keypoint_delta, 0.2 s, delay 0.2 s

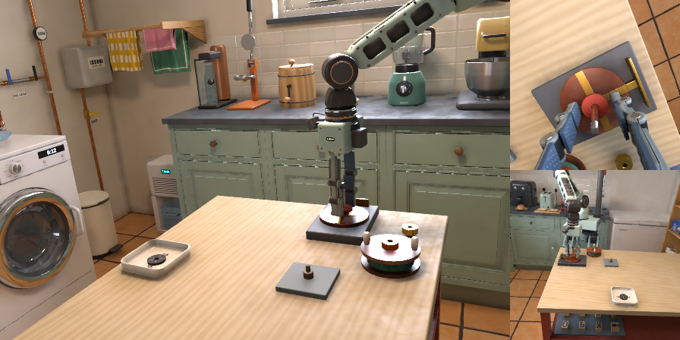R 159 373 912, 0 100 0, 60 0 80, 48. Base. Camera 431, -3 30 95, 100 9 0

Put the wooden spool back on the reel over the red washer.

R500467500 B500500500
